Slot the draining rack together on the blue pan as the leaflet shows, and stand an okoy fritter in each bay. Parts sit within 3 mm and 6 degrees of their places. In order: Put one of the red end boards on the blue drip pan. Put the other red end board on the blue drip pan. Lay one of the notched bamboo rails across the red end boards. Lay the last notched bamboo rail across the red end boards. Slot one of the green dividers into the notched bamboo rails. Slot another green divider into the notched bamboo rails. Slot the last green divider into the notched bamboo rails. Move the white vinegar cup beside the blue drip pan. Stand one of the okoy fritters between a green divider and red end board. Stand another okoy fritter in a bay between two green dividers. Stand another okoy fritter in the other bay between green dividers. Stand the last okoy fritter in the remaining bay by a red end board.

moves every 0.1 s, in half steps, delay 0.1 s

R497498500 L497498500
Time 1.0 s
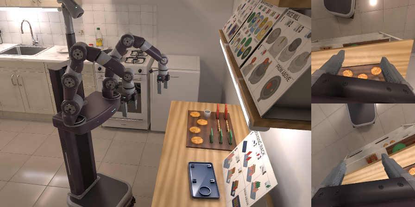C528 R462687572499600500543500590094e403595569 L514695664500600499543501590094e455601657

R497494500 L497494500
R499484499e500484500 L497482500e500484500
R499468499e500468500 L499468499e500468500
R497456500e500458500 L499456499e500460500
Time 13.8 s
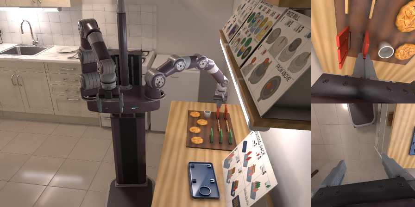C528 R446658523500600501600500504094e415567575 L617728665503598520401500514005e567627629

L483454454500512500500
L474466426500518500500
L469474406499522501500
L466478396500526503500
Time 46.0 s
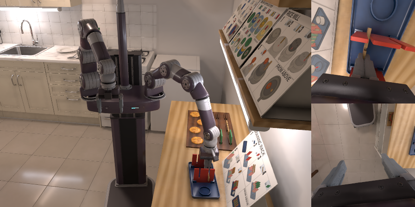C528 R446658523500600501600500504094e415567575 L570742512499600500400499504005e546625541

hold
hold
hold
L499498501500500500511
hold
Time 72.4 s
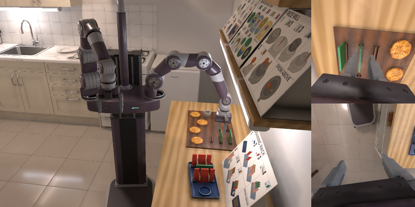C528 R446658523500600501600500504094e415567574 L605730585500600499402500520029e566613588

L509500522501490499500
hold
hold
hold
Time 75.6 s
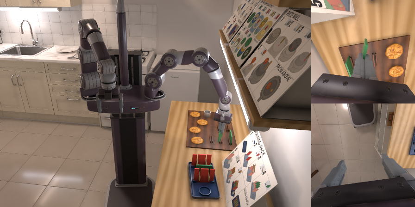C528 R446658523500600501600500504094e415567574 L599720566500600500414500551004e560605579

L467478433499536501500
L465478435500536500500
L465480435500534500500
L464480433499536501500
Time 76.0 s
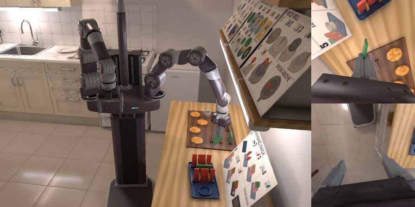C528 R446658523499600501600500504094e415567574 L591715552501600500431500573004e554601571

L462482434499536501500
L462484437499536501500
L461488439499536501500
L458492438499536501500
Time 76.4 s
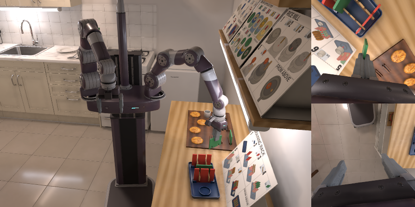C528 R446658523500600501600500504094e415567574 L583712537500600500454500589004e549599563

L456496440500536500500
L455498441500534500500
L455498441497534500500
L455498444497536500500
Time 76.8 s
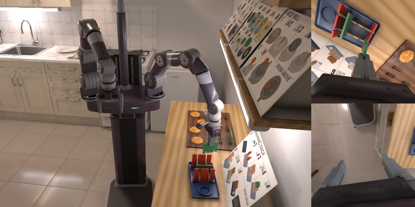C528 R446658523500600501600500504094e415567574 L575712525500600500476500597004e543599555

L457502450499534501500
L465516459499526501500
L475530472499518501500
L487544485500510500500
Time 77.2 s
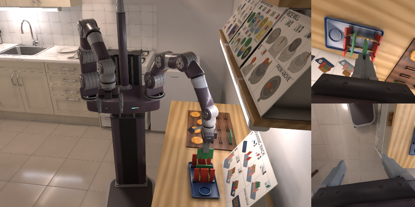C528 R446658523500600501600500504094e415567574 L565714513500600500502500600004e538601549

L494550497
L499540501
L497524503
L497510503
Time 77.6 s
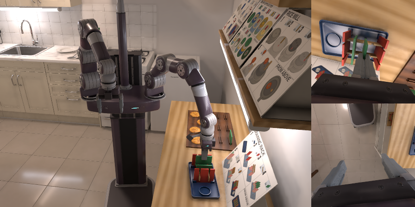C528 R446658523500600501600500504094e415567575 L564724512499600500504500600004e539609544

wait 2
L499498501
hold
L499500501499498499500
L500504503
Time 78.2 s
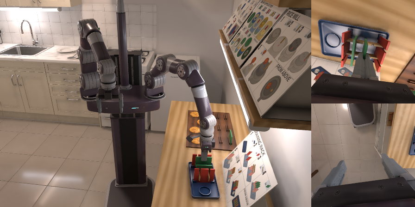C528 R446658523500600501600500504094e415567575 L564725512500600500504500600004e540610544

L500506503
L499506501
L499508501
L499508501
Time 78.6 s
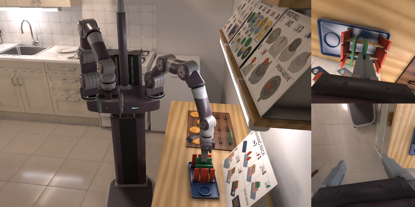C528 R446658523500600501600500504094e415567575 L565727512500600499503501600004e540611544

L499506501
L499506501
L497508503
L497508503
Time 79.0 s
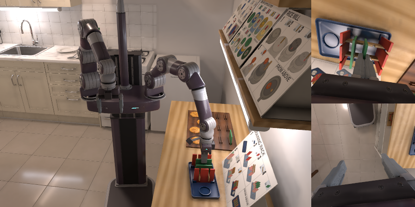C528 R446658523500600501600500504094e415567575 L565729512500600499503500600004e540613543

L499508501
L500506500
L499506501
L499506501
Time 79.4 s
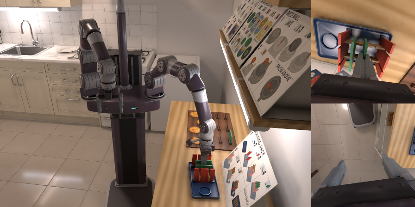C528 R446658523500600501600500504094e415567575 L564731512500600500503500600004e541615542

L499506501
L499504501
L499502501
hold
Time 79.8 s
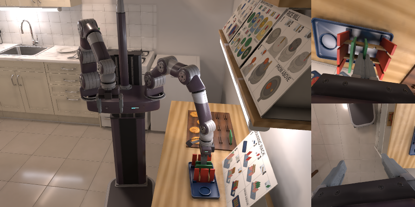C528 R446658523500600501600500504094e415567575 L564733512500600499504501600004e541616542

L499498501
hold
hold
hold
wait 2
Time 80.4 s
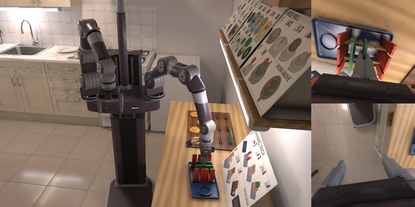C528 R446658523500600501600500504094e415567574 L564733512500600499504501600004e541616542

L499498501500500500510
hold
hold
hold
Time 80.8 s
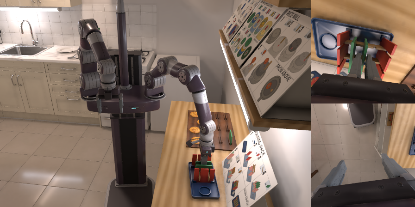C528 R446658523500600501600500504094e415567575 L565733512500600500504500600014e541616542

hold
L497490503
L497480503
L498466504
L500452506497498500515
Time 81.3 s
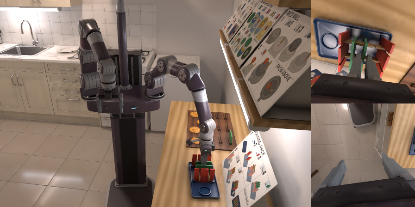C528 R446658523500600501600500504094e415567575 L564730512500600500504500600014e541614542

L500452521499492501500
L502464541500484503500
L505482560498476504500
L509498578497470506500
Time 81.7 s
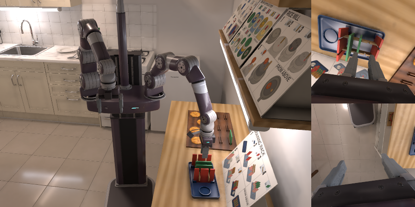C528 R446658523500600501600500504094e415567575 L565721518499600498495502600029e540606547

L510506588496466504500
L510508591497466503500
L508506590498466504500
L510506588497464506500
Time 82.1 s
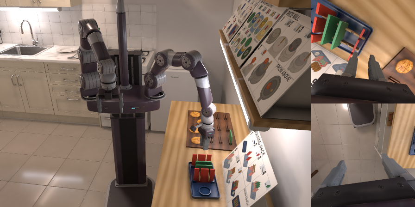C528 R446658523500600501600500504094e415567574 L568723537497600494469505595029e545603558

L511508590497464506500
L510508591498466504500
L510508591498466504500
L511508590498464504500
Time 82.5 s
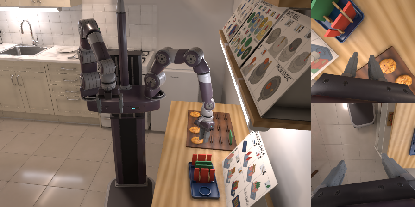C528 R446658523500600501600500504094e415567574 L571725556495599490445505583029e550602571

L511508590498464504500
L511508590498464504500
L513510588498466504500
L515508586498466504500
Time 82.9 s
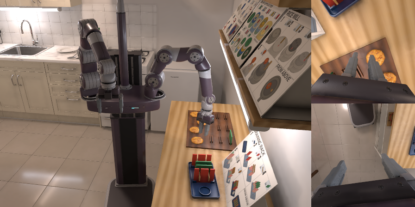C528 R446658523500600501600500504094e415567574 L575727576494599486424505565029e554603586

L532508571498466504500
L551506551498468504500
L572506526500472503500
L592506506500474503500
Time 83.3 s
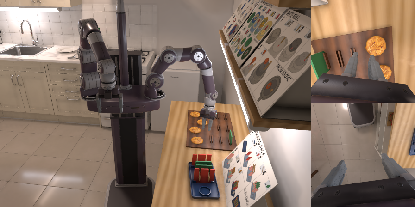C528 R446658523500600501600500504094e415567574 L584729589495598482410503544029e559607598

L604504495499476501500
L607502493499476501500
L601502492499476501500
L595502492499476501500
